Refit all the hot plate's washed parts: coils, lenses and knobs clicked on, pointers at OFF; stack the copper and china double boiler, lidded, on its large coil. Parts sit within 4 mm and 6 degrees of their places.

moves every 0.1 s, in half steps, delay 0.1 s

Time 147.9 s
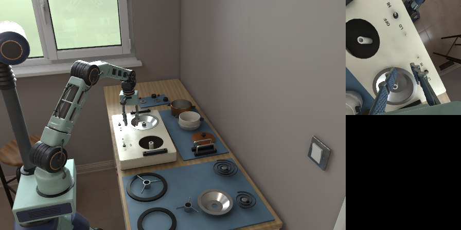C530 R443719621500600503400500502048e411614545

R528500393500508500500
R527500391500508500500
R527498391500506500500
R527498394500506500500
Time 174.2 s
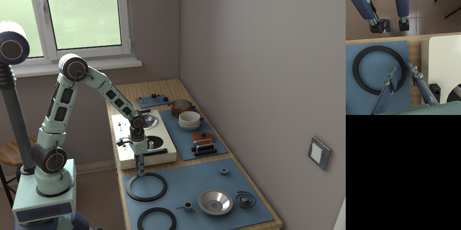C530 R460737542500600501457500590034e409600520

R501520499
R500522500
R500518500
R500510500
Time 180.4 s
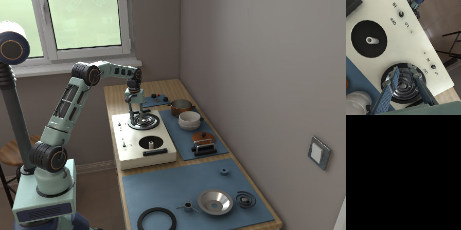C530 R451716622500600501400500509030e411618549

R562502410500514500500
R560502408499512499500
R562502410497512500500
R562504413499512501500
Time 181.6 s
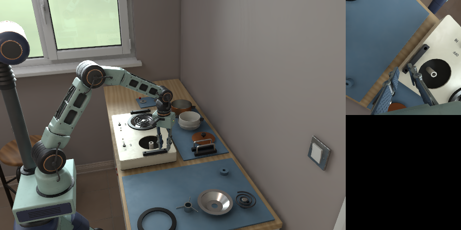C530 R491719563500600501407500538030e423609524

R560504411500514500500
R560504411499512499500
R560504411499512499500e530516482
R560504411500514500500
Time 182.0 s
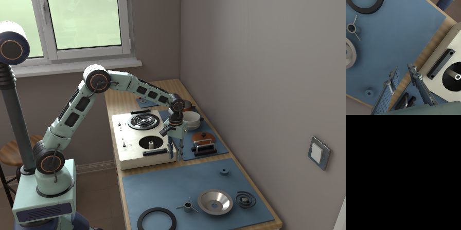C530 R504719543500600500412499547030e430611518

R559504413500514500500
R562504410499512499500
R560504411499512499500
R560504411499514499500
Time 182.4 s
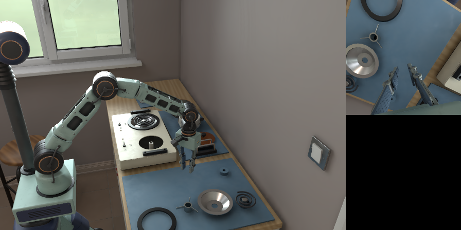C530 R518720524499600500417499556030e439616513

R556514419500514497500
R550534429501514499500
R533546452500512500500
R515546478
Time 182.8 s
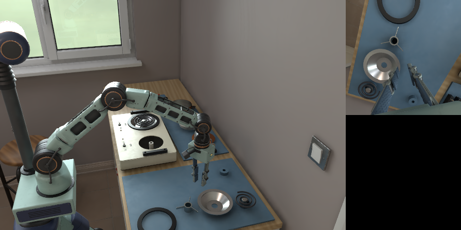C530 R530724506500600501423499564030e448624505

R503532497499502499500
R500514500
hold
hold
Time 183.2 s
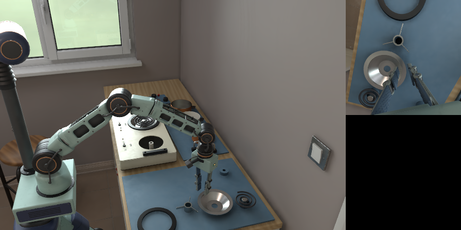C530 R532731503499600500425499566030e452628504

R499500501
R500506503
R502514504
R502520504
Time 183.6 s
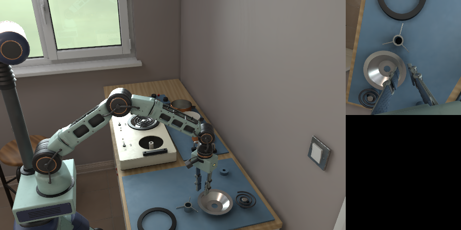C530 R532732503500600500425500566030e451628505

R500520503
R499516501
hold
hold
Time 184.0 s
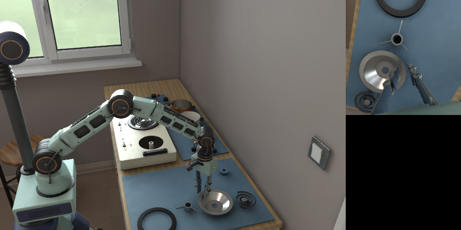C530 R532736504499600500425500566030e453630505

R500500500501500499476
hold
hold
hold
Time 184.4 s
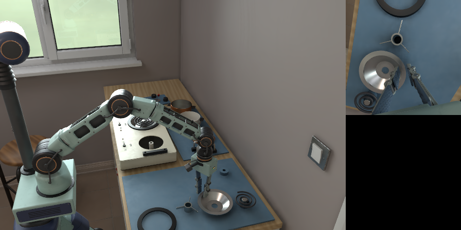C530 R532736504500600501425500566019e452629505

hold
hold
hold
hold
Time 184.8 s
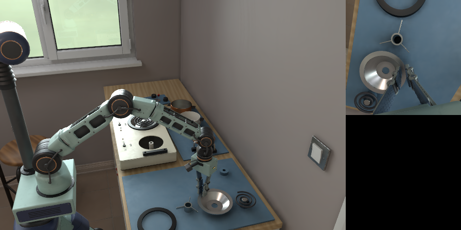C530 R532736504500600501425500566013e452630505

hold
hold
R500478500
R496454504
R484434520
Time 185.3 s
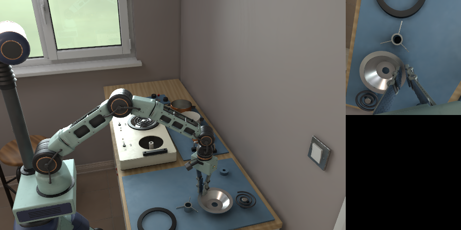C530 R532733504500600501425500566013e452629505

R469430542
R453448566
R441470582e449458543
R436484587e449464543
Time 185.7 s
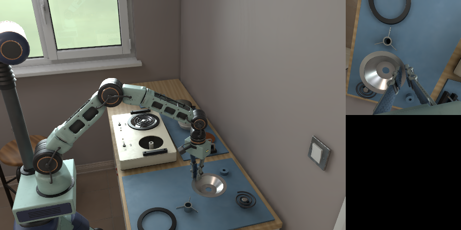C530 R524720515501600501425500566013e444620508

R434486589
R434486589
R434486589
R434488589
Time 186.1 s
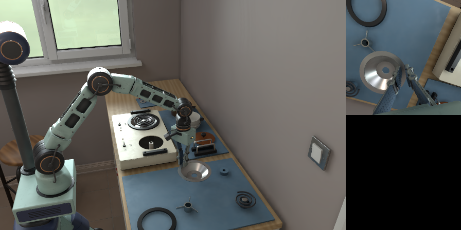C530 R510717534501600500425500566013e433612516

R434488589
R436488587
R436486587
R436486590
